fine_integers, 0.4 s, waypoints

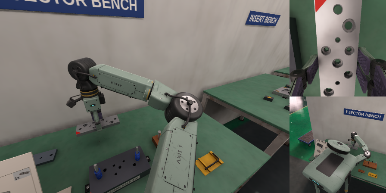R 664 78 144, -1 0 -100, 99 17 -1, 58. Base. Camera 247 -23 495, 84 -24 -50, -27 -96 0
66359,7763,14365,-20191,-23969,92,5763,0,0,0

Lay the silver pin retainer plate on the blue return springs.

66080,7657,14925,-20212,-23997,11,4634,-7670,-3657,42
